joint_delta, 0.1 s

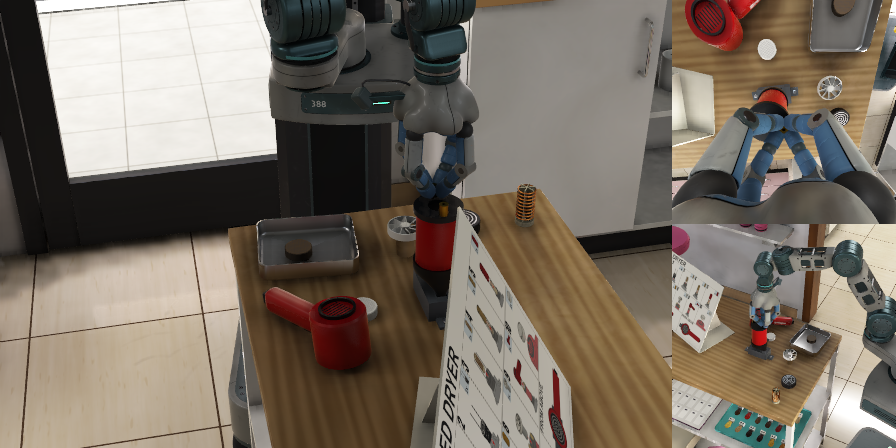R joints 12 -37 27 84 0 69 -114, 612 155 184, 0 0 -100, -77 64 0, 6, tips 0 -12 156, 12 0 157, 0 12 157, -13 0 157. Torso joints 587. Base. Camera 1844 56 901, -84 -2 -53, -1 100 -3

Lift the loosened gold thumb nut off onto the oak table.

R523469510483503508226494t500517490i473500481m500472481r527500482 B500500500
